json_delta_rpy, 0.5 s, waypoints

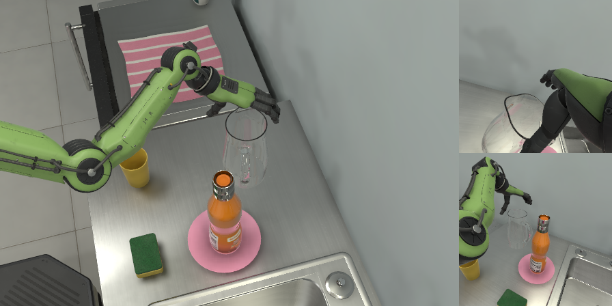R 565 -560 238, 7 -12 -99, 41 -90 14, 96, tips 15 -31 112, 21 124 113, 4 124 113, -13 125 110. Camera -133 -930 1232, 49 29 -82, 49 -87 -1

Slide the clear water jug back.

{"arm": {"position": {"x": -1.1, "y": 1.1, "z": -52.9}, "rotation": {"roll": 0.1, "pitch": 0.2, "yaw": 3.2}, "thumb": {"thumb_x": 0.0, "thumb_y": 4.0, "thumb_z": 3.0}, "index": {"index_x": 0.0, "index_y": -6.0, "index_z": 4.0}, "middle": {"middle_x": 0.0, "middle_y": -5.0, "middle_z": 4.0}, "ring": {"ring_x": 0.0, "ring_y": -6.0, "ring_z": 4.0}}}
